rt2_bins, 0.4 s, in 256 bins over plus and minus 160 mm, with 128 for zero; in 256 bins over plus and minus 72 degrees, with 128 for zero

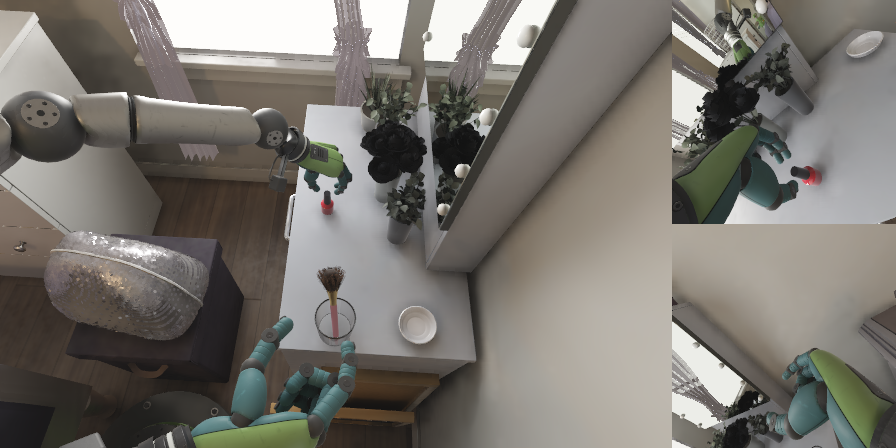R 558 -104 429, 74 61 -27, 63 -77 -1, 34, tips 15 13 124, 15 80 125, 6 44 74, -10 40 66, -21 39 59. L 774 254 98, 6 8 -99, -87 49 -1, 31, tips 15 -24 124, 23 -70 125, 7 -70 125, -10 -40 66, -21 -39 59. Camera 526 -188 824, 26 42 -87, 86 -51 2

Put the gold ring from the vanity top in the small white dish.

0 128 128 128 128 128 128 166 128 128 128 128 128 128 128 128 128 128 128 128 128 128 128 131 144 127 114 135 158 172 128 128 128 128 128 128 128 128 128 128 128 128 128 128 128
